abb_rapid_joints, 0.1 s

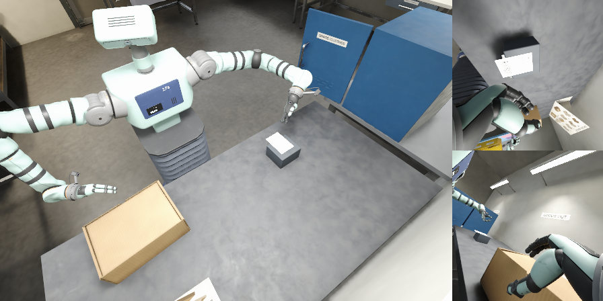R joints 0 115 -61 119 21 78 13, 251 -344 149, 23 72 -66, 61 42 67, 60, tips 13 3 105, 18 76 105, 4 76 105. L joints -3 75 12 92 -69 88 -82, 425 408 238, 57 -81 16, 16 30 94, 20, tips 13 -23 104, 18 -56 105, 3 -55 105. Torso joints 295. Base. Camera 884 -138 925, -54 28 -79, 54 84 -7
T_ROB_R: MoveAbsJ [-0.4,114.5,-60.9,119.0,20.7,77.9,12.6], vmax, fine, tool0;
T_ROB_R: g_MoveTo 60.2;
T_ROB_R: Set_thumb [12.9,3.1,104.9];
T_ROB_R: Set_index [17.7,75.6,104.9];
T_ROB_R: Set_middle [3.7,76.2,104.7];
T_ROB_L: MoveAbsJ [-2.8,74.7,12.3,91.7,-69.5,87.7,-81.7], vmax, fine, tool0;
T_ROB_L: g_MoveTo 19.7;
T_ROB_L: Set_thumb [12.8,-23.3,104.4];
T_ROB_L: Set_index [17.7,-55.7,105.5];
T_ROB_L: Set_middle [3.5,-55.5,105.2];
Set_torso [294.9];
Set_base [0.0,0.0,0.0];

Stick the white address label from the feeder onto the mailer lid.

T_ROB_R: MoveAbsJ [-0.4,114.9,-60.9,119.2,20.8,78.1,12.5], vmax, fine, tool0;
T_ROB_R: g_MoveTo 60.8;
T_ROB_R: Set_thumb [13.0,3.0,104.9];
T_ROB_R: Set_index [17.6,76.2,105.5];
T_ROB_R: Set_middle [3.3,76.5,104.7];
T_ROB_L: MoveAbsJ [-7.5,80.4,18.6,89.2,-75.3,99.3,-98.4], vmax, fine, tool0;
T_ROB_L: g_MoveTo 19.3;
T_ROB_L: Set_thumb [13.2,-24.0,104.4];
T_ROB_L: Set_index [17.7,-55.2,105.5];
T_ROB_L: Set_middle [3.5,-55.0,105.2];
Set_torso [293.4];
Set_base [0.0,-0.2,0.0];
